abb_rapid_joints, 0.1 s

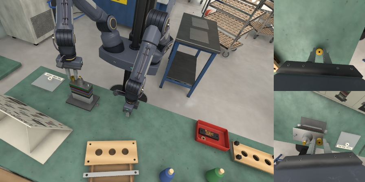R joints 11 40 29 86 -41 69 -166, 524 -177 975, 0 0 -100, 30 -95 0, 24. L joints -22 56 -27 91 4 38 93, 516 158 826, 0 0 -100, -100 0 0, 22. Torso joints 534. Base. Camera 1032 253 1576, -68 -10 -73, -30 94 16
T_ROB_R: MoveAbsJ [10.9,40.1,28.7,86.0,-41.1,68.6,-166.0], vmax, fine, tool0;
T_ROB_R: g_MoveTo 23.8;
T_ROB_L: MoveAbsJ [-21.6,56.4,-26.8,90.5,3.9,38.2,92.6], vmax, fine, tool0;
T_ROB_L: g_MoveTo 22.3;
Set_torso [533.9];
Set_base [0.0,0.0,0.0];

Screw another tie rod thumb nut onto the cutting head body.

T_ROB_R: MoveAbsJ [8.8,39.7,25.3,85.9,-39.0,67.5,-150.8], vmax, fine, tool0;
T_ROB_R: g_MoveTo 0.0;
T_ROB_L: MoveAbsJ [-22.2,55.4,-27.2,90.4,3.7,39.5,92.7], vmax, fine, tool0;
T_ROB_L: g_MoveTo 0.0;
